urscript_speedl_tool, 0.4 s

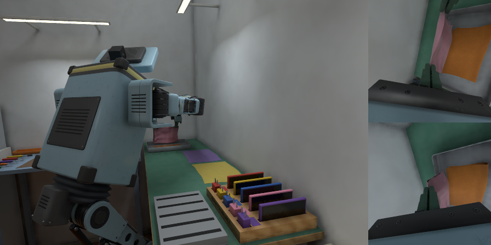R -67 227 1499, -13 82 56, 18 58 -80, 2. L -208 226 1472, 19 78 60, 18 57 -80, 2. Base. Camera 1176, 0 13 99, 100 3 0

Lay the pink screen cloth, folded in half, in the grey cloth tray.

speedl(in_tool([0.000, 0.056, 0.034, -0.01, 0.00, 0.00]), a=5) # right
rq_move(254) # right
speedl(in_tool([-0.011, 0.054, 0.033, -0.01, 0.00, -0.01]), a=5) # left
rq_move(253) # left
set_base([0.000, 0.000, 0.000])
